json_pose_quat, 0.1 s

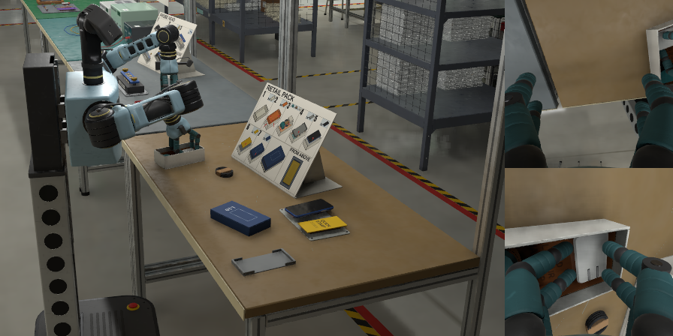R 372 193 38, 40 15 -90, 84 32 43, 31, tips 19 -25 131, 19 22 131, -19 23 130, -19 -24 130. L 330 387 197, 0 0 -100, 0 -100 0, 112, tips 19 66 131, 19 -66 131, -19 -66 131, -19 66 131. Base. Camera 41 -2232 962, 21 90 -38, 97 -22 1
{"right": {"position": [0.372, 0.193, 0.038], "rotation": [0.126, 0.553, 0.803, 0.182], "gripper": 0.031, "thumb": [0.019, -0.025, 0.131], "index": [0.019, 0.022, 0.131], "middle": [-0.019, 0.023, 0.130], "ring": [-0.019, -0.024, 0.130]}, "left": {"position": [0.330, 0.387, 0.197], "rotation": [0.001, 1.000, 0.000, -0.001], "gripper": 0.112, "thumb": [0.019, 0.066, 0.131], "index": [0.019, -0.066, 0.131], "middle": [-0.019, -0.066, 0.131], "ring": [-0.019, 0.066, 0.131]}, "base": [0.000, 0.000, 0.000]}

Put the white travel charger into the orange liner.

{"right": {"position": [0.376, 0.195, 0.037], "rotation": [0.128, 0.552, 0.803, 0.184], "gripper": 0.020, "thumb": [0.019, -0.019, 0.130], "index": [0.019, 0.014, 0.129], "middle": [-0.019, 0.014, 0.128], "ring": [-0.019, -0.015, 0.128]}, "base": [0.000, 0.000, -0.001]}
